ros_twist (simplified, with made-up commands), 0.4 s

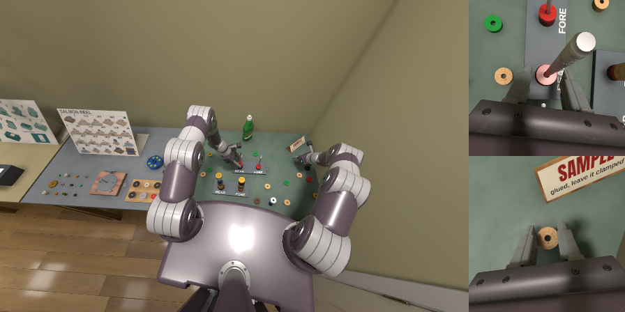R 594 -295 35, 48 32 -82, 57 -82 1, 33. L 470 70 72, 1 -57 -82, -100 -1 -1, 45. Base. Camera 12 10 910, 51 10 -86, 18 -98 0

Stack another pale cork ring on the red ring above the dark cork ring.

right_twist: {linear: {x: -0.110, y: 0.143, z: 0.134}, angular: {x: 0.01, y: 0.01, z: 0.01}}
right_gripper: {position: 0.027}
left_twist: {linear: {x: -0.059, y: 0.178, z: 0.021}, angular: {x: 0.00, y: 0.00, z: 0.20}}
left_gripper: {position: 0.044}
cmd_vel: {linear: {x: 0.000, y: 0.000}, angular: {z: 0.000}}
